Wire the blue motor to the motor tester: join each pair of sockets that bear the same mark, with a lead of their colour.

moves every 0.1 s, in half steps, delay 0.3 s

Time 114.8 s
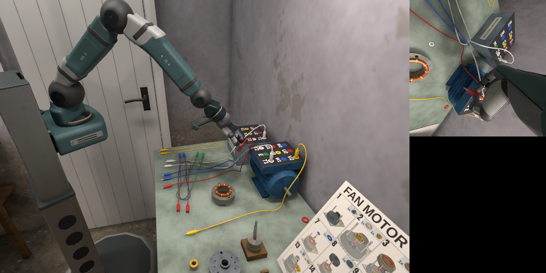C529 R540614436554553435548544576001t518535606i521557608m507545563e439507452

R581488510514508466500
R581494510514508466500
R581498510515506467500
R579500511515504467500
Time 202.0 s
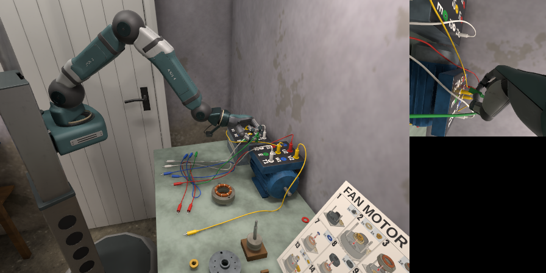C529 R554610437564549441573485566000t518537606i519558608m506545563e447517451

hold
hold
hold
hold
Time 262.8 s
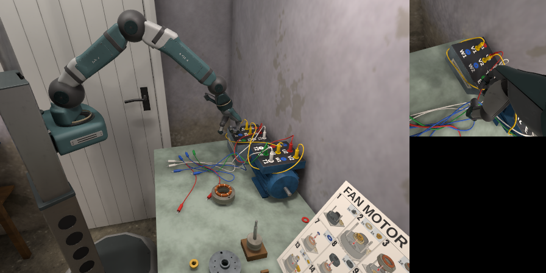C529 R525627477476594476587531538017t517525607i517569607m506544574e445514466

R486504494490474513500
R484506496487466516500
R484504496489466517500
R483506494490468516500
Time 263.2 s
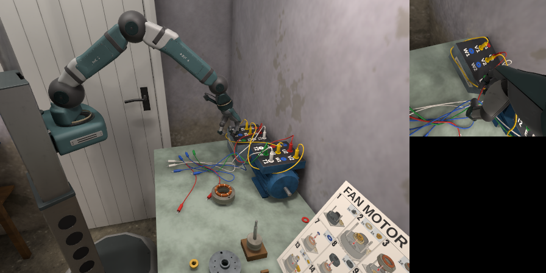C529 R524627476474592471581537545017t517525607i517569607m506544574e445515466

R484506493493468516500
R483510494493466516500
R483512494494466517500
R483516494494468517500
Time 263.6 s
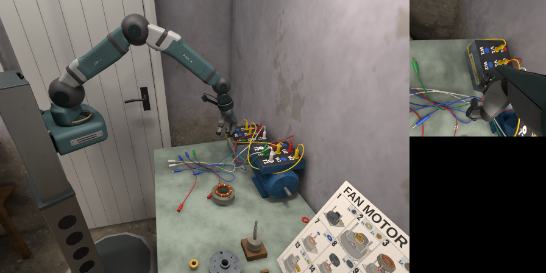C529 R520628474473586458563549560017t517525607i517569607m506544574e447518467

R484518493494468517500
R482522493497466517500
R482520493497466517500
R482520493497466517500
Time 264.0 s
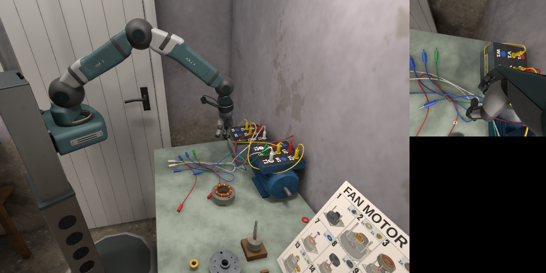C529 R517631473475581447540558571017t517525607i517569607m506544574e449522468

R483520492500468517500
R483520492500468517500
R482520493501468518500
R482520493503466517500
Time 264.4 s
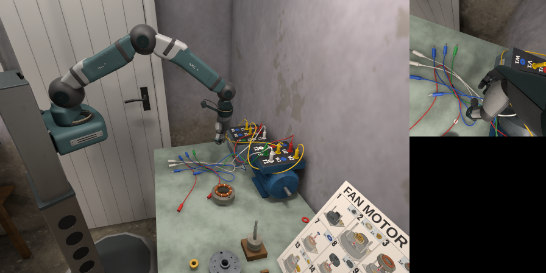C529 R513636470479577440510563577017t517525607i517569607m506544574e452526468

R482520493503466517500
R482522493504468518500
R483520492506468520500
R483520492507468518500
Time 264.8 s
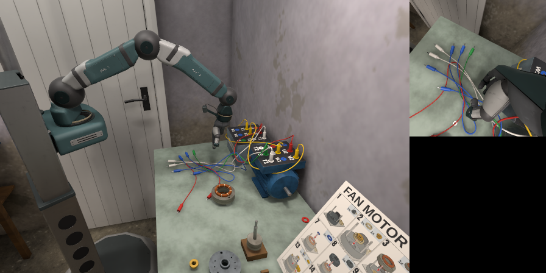C529 R509641469485576437483560578017t517525607i517569607m506544574e454531469

R483520492507470518500
R480520492509470520500
R482520490510470518500
R482520490511470520500
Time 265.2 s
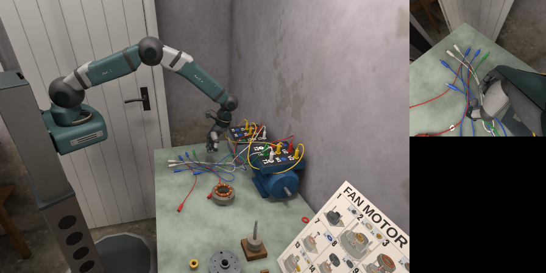C529 R505645467489578438457552574017t517525607i517569607m506544574e456536469

R483520492511470520500
R483520492514470520500
R483520492514472520500
R482520490514472520500
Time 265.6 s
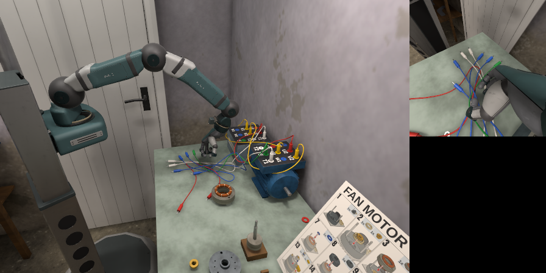C529 R502649465491581442437540566017t517525607i517569607m506544574e458542468

R483520489516474518500
R486516492514480517500
R490512496510486513500
R496506499506492506500
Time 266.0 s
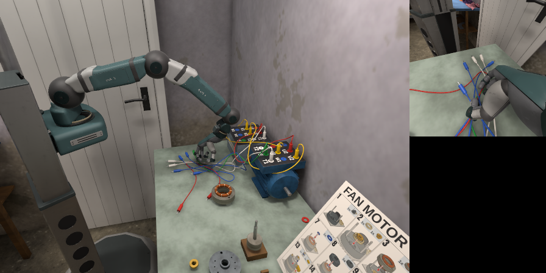C529 R498653463490586450420523555017t517525607i517569607m506544574e460548467

hold
hold
R492504494497502506500t500504500i500495500
R483508486497506514500
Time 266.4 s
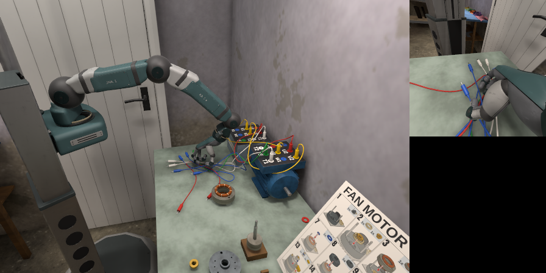C529 R497655462489588453415516550017t517525607i517569607m506544574e461550467

R476514476496508521500t500500499i500499500
R473520470494510525500t500504498i500497498m500500498
R476528476496508521500t500499499i500498499m500500499
R482530484496506516500t500503499i501494498m500500498
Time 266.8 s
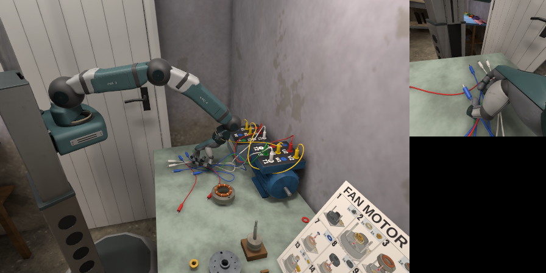C529 R493657459477585452416507553012t517528606i517566608m506544574e462555465

R490526493t500500501i500500501m500500501
R496518499500500503500t500503500i500498500m500500501
Rt500500501i499502502m500500502
R500502500
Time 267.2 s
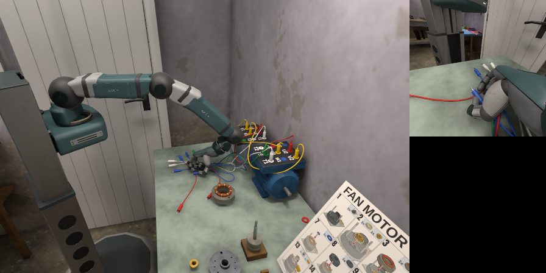C529 R489663455467581451417500556008t517530606i518563607m506543573e462566463

hold
Rt500499500i500501500
hold
hold
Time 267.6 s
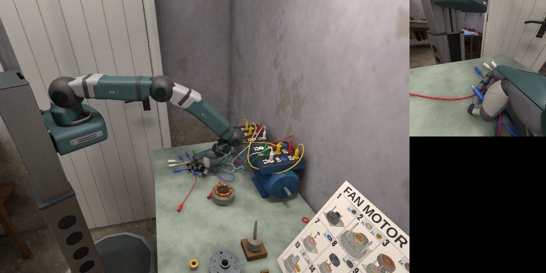C529 R489663455467581452417500556009t517530606i518564608m506543574e462567463

R500502503
hold
hold
Rm499501500
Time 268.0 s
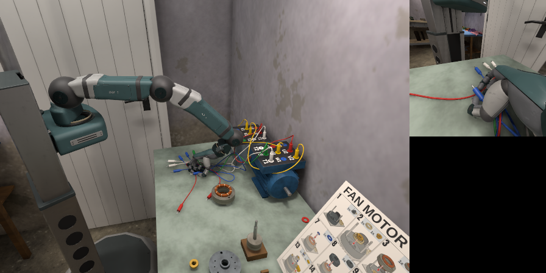C529 R489663456467581452417500556009t517530606i518565608m506543574e462567463

hold
hold
R499500501
Rm500500501
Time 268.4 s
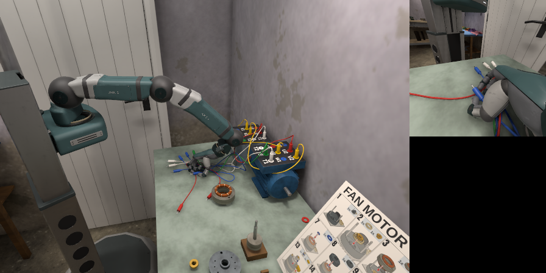C529 R489663456467581452417500556010t517530606i518565608m506544574e462568463

Rt500505500i500495500
Rm501500500
R500502500i500495500
R500504500t500498500i500499499
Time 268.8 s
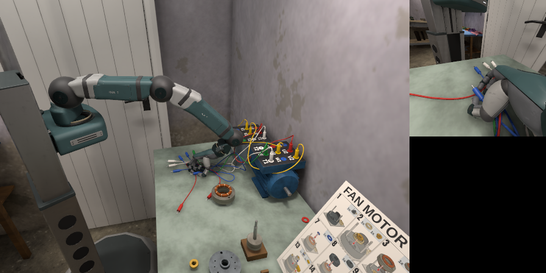C529 R489663456467581451417500556007t517532606i518563608m506544575e462567463

Rt501503498i501494497m500500498
R501504501t501508496i502490495m500500497
Rt501512495i502488494m500500497
Rt501511495i502489495m500500497
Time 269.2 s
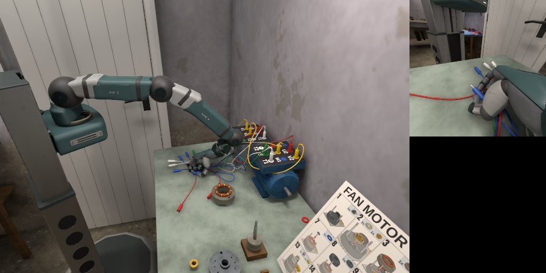C529 R489664456467581452417500556005t518533606i518561607m506544574e462568463

Rt501511495i502489495m500500497
Rt501511495m500500497
Rt501511494m500500497
Rt501511494i502489494m500500497
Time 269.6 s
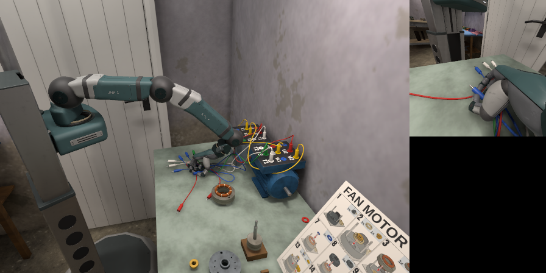C529 R489664456467581452417500556001t518535605i518558607m506544570e462568463

hold
Rt502511495m500500497
hold
hold
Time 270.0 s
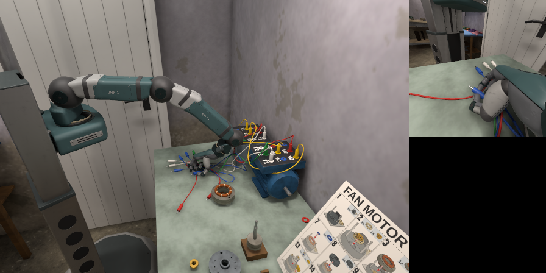C529 R489664456467581452417500556000t517536605i518558607m506544566e462568463

Rm500501498
hold
R500492500t502514493i503485492m500500499
R500472500t502515492i503485491
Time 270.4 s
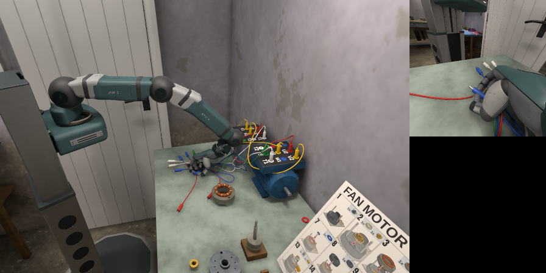C529 R489664456467581452417500556001t517536605i518558607m506545563e462568463

R503450503497502492500t502514493i503486492
R504436507496504479500t502510496i502490495m500500499
R506442508496506470500t502507497i501492496
R506462508494506466500
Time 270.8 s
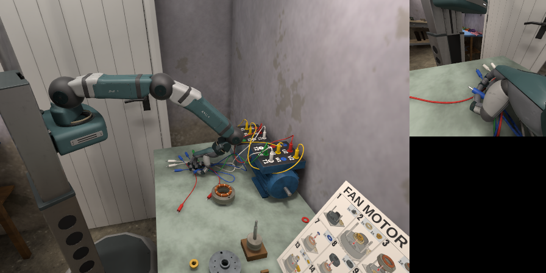C529 R490658456469581451418502556000t516536605i519557607m506545563e462561463

R507478507496508465500t503507498i501492496
R510484507497508463500t503509496i502491495
R511484508497508463500t503510495i502489494
R513484510497510463500t503512494i502488493
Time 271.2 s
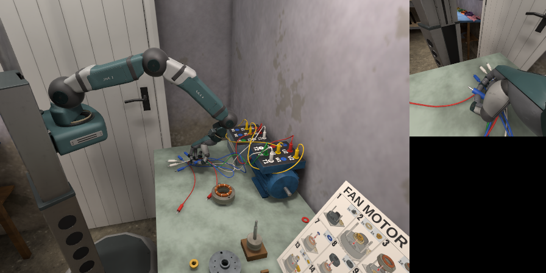C529 R491650458487585449423524560001t516535605i519557608m506545562e458539464

R517484511498510462500t503514493i503486491m500500501
R518484513501508462500t503512495i502488493
R518484513501508462500t503513494i501487492
R520484514503510463500t504512494
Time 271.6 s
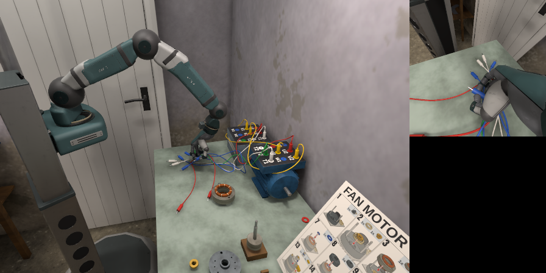C529 R496646461509585447440547564000t516536605i519557608m506545562e452526465

R521484516503510463500t503510496i502490494m500500499
R523484517504508465500t503506498i502493496
R524482518506508463500
R526482520507510462500
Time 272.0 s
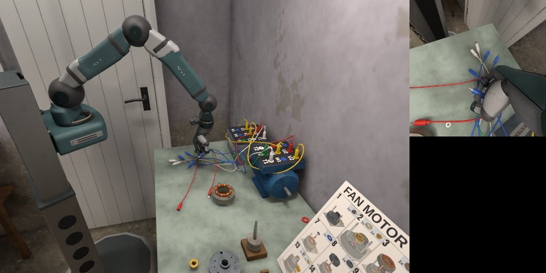C529 R501643464528580448459560569000t516536605i518557608m506545562e446516466

R527482521508510463500
R527484521508508463500
R528484523508508463500
R528482523511508463500
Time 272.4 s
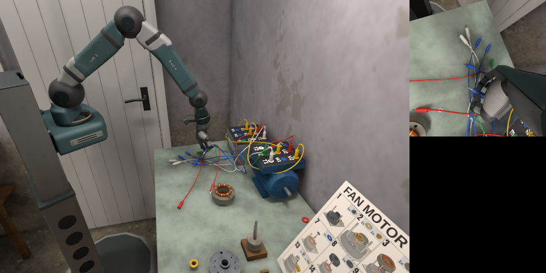C529 R507639468546573449481564574001t516536605i520557608m506545562e441510467

R530482524513508465500
R533482524513508465500
R533484524514506463500
R533484524515506465500
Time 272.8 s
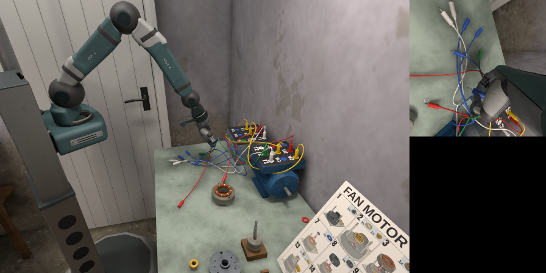C529 R513635472559564451500561579001t516536605i520557608m506545562e439508468

R534482525515506465500t502508497i500491495m500500501
R535482527517506466500t502507497i500492496
R535482527517504466500
R535482527517504466500
